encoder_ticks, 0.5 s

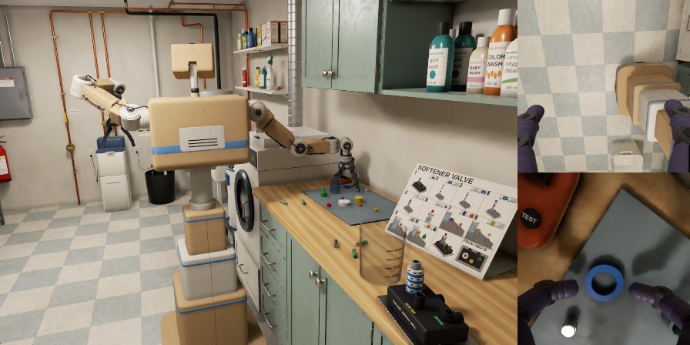R joints 5 43 89 52 18 -89 39, 36 -791 18, 7 -10 -99, -84 -54 0, 48, tips 0 -33 131, 0 32 131. L joints 132 48 -122 106 -84 26 -129, 365 367 276, 0 0 -100, 0 -100 0, 126, tips 0 75 146, 0 -74 147. Torso joints 618. Base. Camera -1753 241 642, 93 -28 -26, -29 -96 -2
2104,2536,3066,2643,2251,1031,2497,48,0,-33,131,0,32,131,3551,2596,661,3254,1093,2342,585,126,0,75,146,0,-74,147,618,0,0,2048

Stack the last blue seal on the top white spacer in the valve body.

2108,2543,3068,2599,2245,1068,2501,48,0,-33,131,0,32,131,3551,2595,661,3254,1093,2342,586,126,0,75,146,0,-74,147,618,0,0,2048
